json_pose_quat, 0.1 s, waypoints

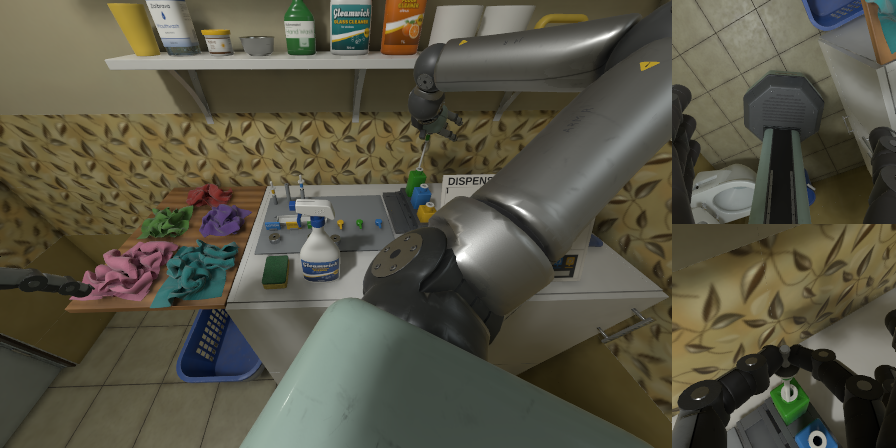R 192 -854 1154, 1 -87 -50, -100 -2 2, 1, tips 0 -10 144, 23 79 144, 0 10 146, -23 79 144. L 485 29 1132, 0 0 -100, 0 -100 0, 126, tips 0 76 145, 23 -74 147, 0 -74 147, -23 -74 147. Base. Head -61 42. Camera 94 -75 1406, 36 -64 -68, -87 -49 0
{"right": {"position": [0.192, -0.854, 1.154], "rotation": [0.356, 0.622, -0.602, 0.351], "gripper": 0.001, "thumb": [0.000, -0.010, 0.144], "index": [0.023, 0.079, 0.144], "middle": [0.000, 0.010, 0.146], "ring": [-0.023, 0.079, 0.144]}, "left": {"position": [0.485, 0.029, 1.132], "rotation": [0.001, -1.000, 0.000, 0.001], "gripper": 0.126, "thumb": [0.000, 0.076, 0.145], "index": [0.023, -0.074, 0.147], "middle": [0.000, -0.074, 0.147], "ring": [-0.023, -0.074, 0.147]}, "base": [0.000, 0.000, 0.000], "head": [-1.056, 0.741]}

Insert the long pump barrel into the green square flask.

{"right": {"position": [0.191, -0.861, 1.152], "rotation": [0.353, 0.621, -0.604, 0.353], "gripper": 0.000, "thumb": [0.000, 0.006, 0.137], "index": [0.023, 0.078, 0.145], "middle": [0.000, -0.013, 0.133], "ring": [-0.023, 0.078, 0.145]}, "left": {"rotation": [0.000, -1.000, 0.000, 0.000]}, "head": [-1.047, 0.738]}
